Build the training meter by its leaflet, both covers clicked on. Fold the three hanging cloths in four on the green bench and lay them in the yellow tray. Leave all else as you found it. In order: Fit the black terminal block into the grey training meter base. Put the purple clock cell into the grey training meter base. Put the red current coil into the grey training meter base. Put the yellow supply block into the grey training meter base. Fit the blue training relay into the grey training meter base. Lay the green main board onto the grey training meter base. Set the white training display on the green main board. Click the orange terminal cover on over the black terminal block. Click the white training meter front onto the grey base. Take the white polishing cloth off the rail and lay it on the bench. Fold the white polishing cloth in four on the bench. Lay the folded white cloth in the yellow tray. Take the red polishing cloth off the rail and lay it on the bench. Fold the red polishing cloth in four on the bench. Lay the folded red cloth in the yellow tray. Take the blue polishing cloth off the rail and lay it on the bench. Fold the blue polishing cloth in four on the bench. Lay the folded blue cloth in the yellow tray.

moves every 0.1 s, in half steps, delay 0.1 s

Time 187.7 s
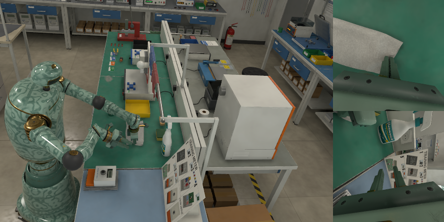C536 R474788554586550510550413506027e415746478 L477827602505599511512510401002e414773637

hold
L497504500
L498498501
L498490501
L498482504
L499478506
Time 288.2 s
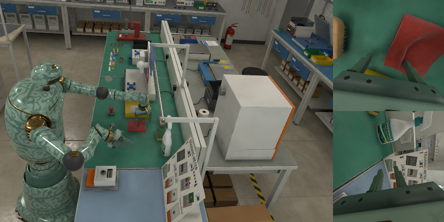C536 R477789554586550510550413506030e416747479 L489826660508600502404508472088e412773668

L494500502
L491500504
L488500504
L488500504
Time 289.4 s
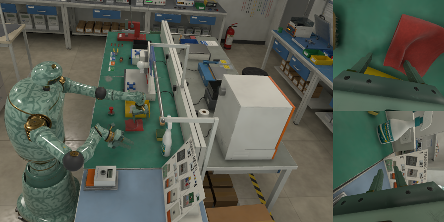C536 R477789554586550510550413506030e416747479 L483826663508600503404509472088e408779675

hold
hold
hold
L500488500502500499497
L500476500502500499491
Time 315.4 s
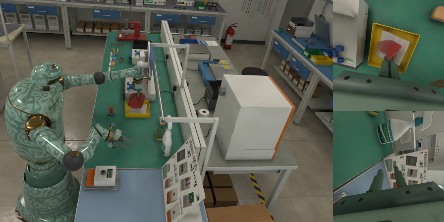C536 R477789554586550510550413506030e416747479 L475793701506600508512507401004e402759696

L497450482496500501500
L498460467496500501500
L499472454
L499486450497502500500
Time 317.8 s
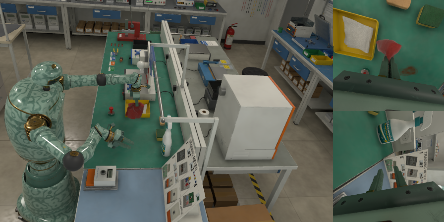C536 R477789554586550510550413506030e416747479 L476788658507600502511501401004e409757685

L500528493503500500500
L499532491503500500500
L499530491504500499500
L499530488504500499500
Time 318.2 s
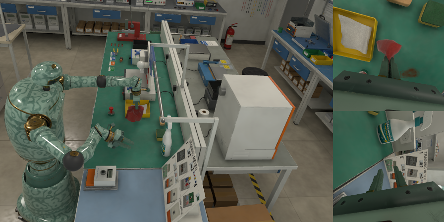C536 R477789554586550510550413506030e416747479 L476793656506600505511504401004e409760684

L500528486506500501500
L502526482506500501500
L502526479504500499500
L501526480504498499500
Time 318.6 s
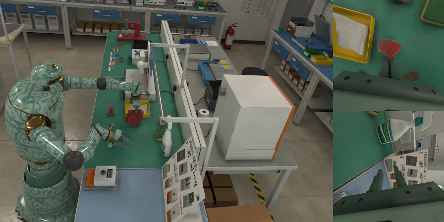C536 R477789554586550510550413506030e416747479 L476800653506599508511508401004e410763682

L501524480506498501500
L501522477506500501500e507516475
L501524477506500501500
L501524477506500501500
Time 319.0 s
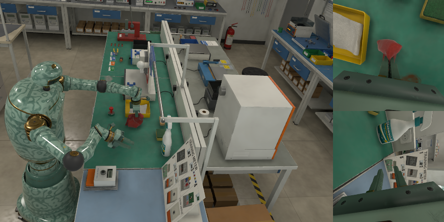C536 R477789554586550510550413506030e416747479 L476805649505599512512511401004e411766677

L502522479506500498500
L503520476506500498500
L503520476506500501500
L500522476506500501500
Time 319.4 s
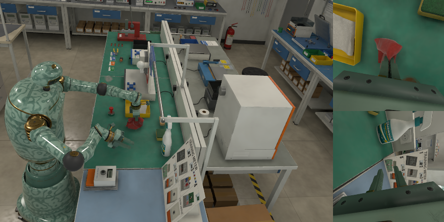C536 R477789554586550510550413506030e416747479 L477811643505598517512516402004e413769671

L500524476506500501500
L501522477504500499500
L503520476504500499500
L503520476504498499500
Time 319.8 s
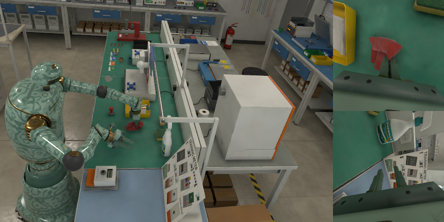C536 R477789554586550510550413506030e416747479 L477815639505598520512519403004e414770667

L502518472503500500500
L502518472503500500500
L503518473
L502518472503500500500
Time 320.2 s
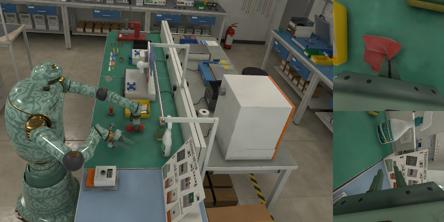C536 R477789554586550510550413506030e416747479 L478820633504597523512522403004e415771660

L501516474
L502512479502500499500
L501508484502500499500
hold
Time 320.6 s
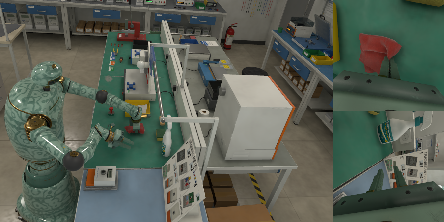C536 R477789554586550510550413506030e416747479 L479823628504597524512524404004e415772654

hold
L498500501
hold
hold
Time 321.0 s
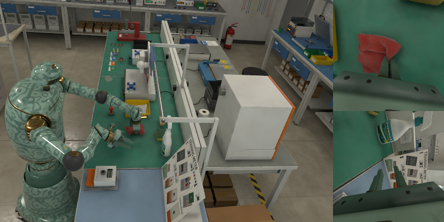C536 R477789554586550510550413506030e416747479 L479824627504597525512524404004e415772653

hold
L500498497500500500510
L500496493500500500517
L501494492
L500494493502500499507
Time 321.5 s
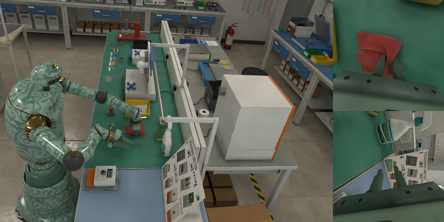C536 R477789554586550510550413506030e416747479 L479824626504597525512524404021e415772652

L501494494
L499490496500500500500
L496476498493500500500
L495462503488500501500
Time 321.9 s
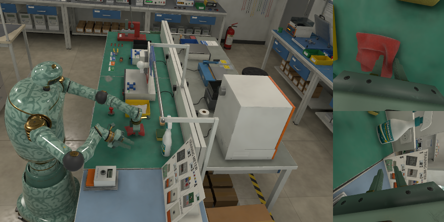C536 R477789554586550510550413506030e416747479 L479822625504597525512524404028e416771652

L490460517487500502500
L484466526487502502503
L478478535487502499500
L477484541489500498500
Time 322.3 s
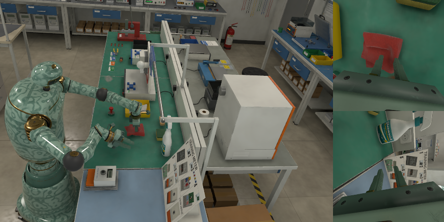C536 R477789554586550510550413506030e416747479 L477815628504599516511516402031e415770659

L477488541490500500500
L477488541491500501500
L477488541491500501500
L478486542490500500500
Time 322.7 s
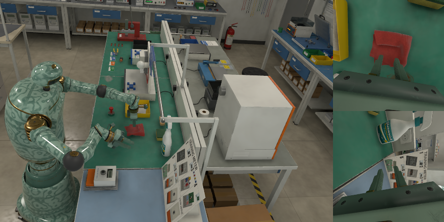C536 R477789554586550510550413506030e416747479 L472812637505600508511508401031e410772675

L478486542490500500500
L479488537490500500500
L486492522
L494496509
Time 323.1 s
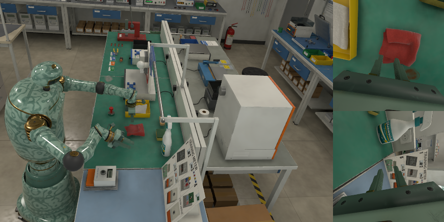C536 R477789554586550510550413506030e416747479 L469810645505600502511501401031e407772683

hold
hold
L499510506496500501497
L496522512491502501496
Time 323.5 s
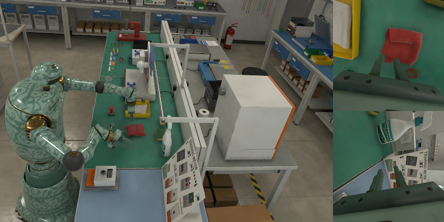C536 R477789554586550510550413506030e416747479 L468809646505600501511500401031e406772685

L495534521487502502500
L493540525484500502500e475538513
L492546520487500502500
L493550515491500501500
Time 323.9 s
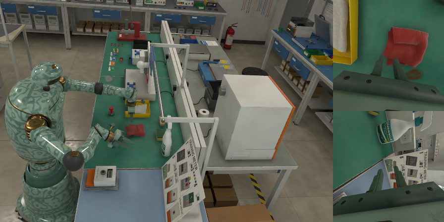C536 R477789554586550510550413506030e416747479 L467817650504599490511490401027e401779687

L496542508
L498528504
L498512501
hold
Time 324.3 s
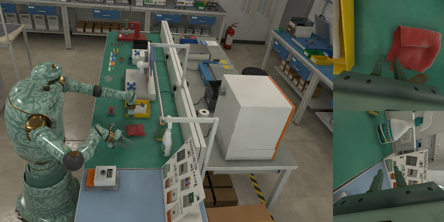C536 R477789554586550510550413506030e416747479 L467825652503599488511488401027e399783687

hold
hold
L499500498
L499504498
L500508500
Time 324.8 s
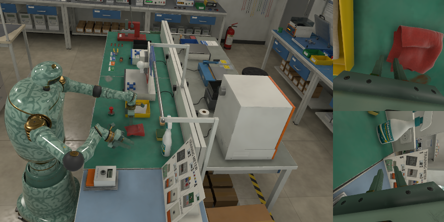C536 R477789554586550510550413506030e416747479 L466826652503599488511488401027e399783687

L500508500
L500508500
L498508501
L498508501
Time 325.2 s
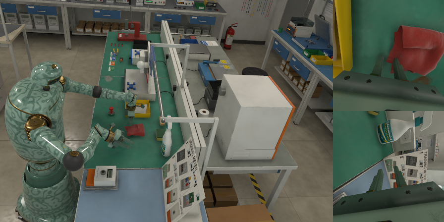C536 R477789554586550510550413506030e416747479 L467827652503599488511488401027e399784687

L500498500
hold
hold
L497500500
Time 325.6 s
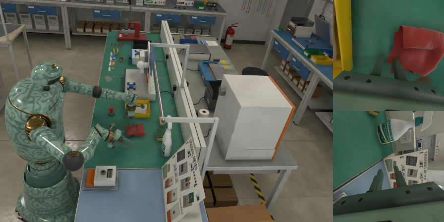C536 R477789554586550510550413506030e416747479 L467828652503599488511488401027e399784687

hold
hold
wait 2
L499502498500500500495
hold
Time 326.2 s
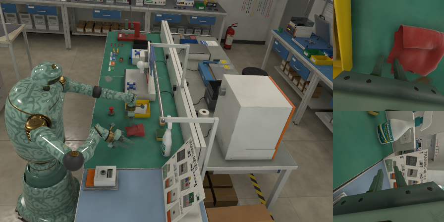C536 R477789554586550510550413506030e416747479 L467828652503599488511488401027e399784687

L499502496500500500495
L500502493
L500502493500500500496
L500502493
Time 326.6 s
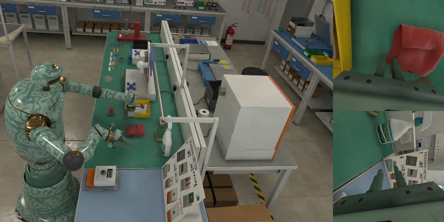C536 R477789554586550510550413506030e416747479 L467828651503599488511488401017e399784687

L500502493500500500493
L500502493500500500493
L500500493500500500495
hold
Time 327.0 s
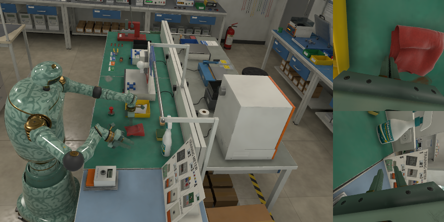C536 R477789554586550510550413506030e416747479 L467828650503599488511488401002e399784686

L499502498
hold
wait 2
L500496500
L497490500500498500500
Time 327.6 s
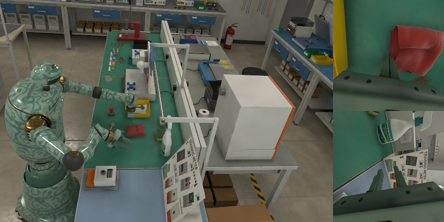C536 R477789554586550510550413506030e416747479 L467828649503599488511488401001e399784685

L497482500
L496474498500496500500
L492474496500494500500
L487478492500490500500
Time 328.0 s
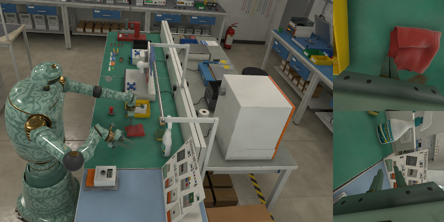C536 R477789554586550510550413506030e416747479 L466825649503599488512488401001e400783686

L483482490500486500500
L481486487500484500500
L479494488500484500500
L476502487498484501500
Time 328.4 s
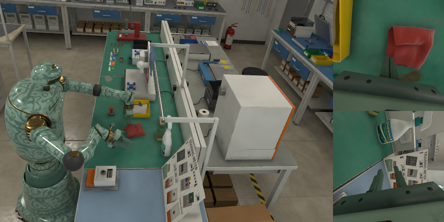C536 R477789554586550510550413506030e416747479 L463821647505599489523488403001e399781689

L476508490498484501500
L479512491500486500500
L483512493500490500500
L489508495500492500500
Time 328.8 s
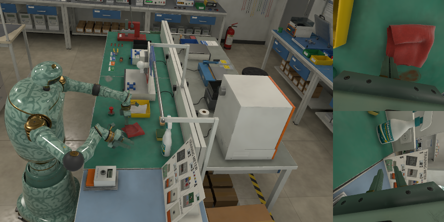C536 R477789554586550510550413506030e416747479 L459822645506599489532488406001e397782691

L494502499
L497500500
hold
hold
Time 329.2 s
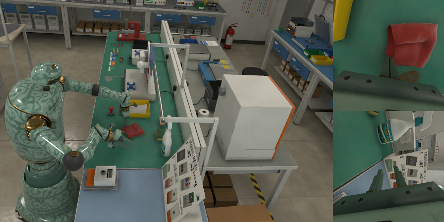C536 R477789554586550510550413506030e416747479 L457824644506599489536488407001e396783692

L499494498500498500500
L499486496497496500500
L501480494497494500500
L503476493496494498500
L503474493496492498500
